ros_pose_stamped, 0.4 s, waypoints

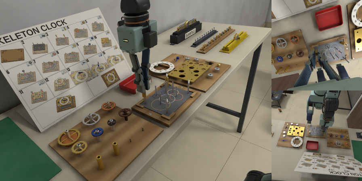R 486 60 80, -1 1 -100, -1 -100 -1, 10. Base. Camera 130 451 396, 60 -60 -53, -75 -65 -11
pose: {position: {x: 0.4864, y: 0.0595, z: 0.0795}, orientation: {x: -1.000, y: 0.004, z: 0.003, w: 0.006}}
gripper: {position: 0.0104}
base: {forward: 0.0000, left: 0.0000, turn_left: 0.000}

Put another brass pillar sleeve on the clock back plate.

pose: {position: {x: 0.4863, y: 0.0595, z: 0.0509}, orientation: {x: -1.000, y: 0.004, z: 0.001, w: 0.008}}
gripper: {position: 0.0076}
base: {forward: 0.0007, left: -0.0001, turn_left: 0.000}
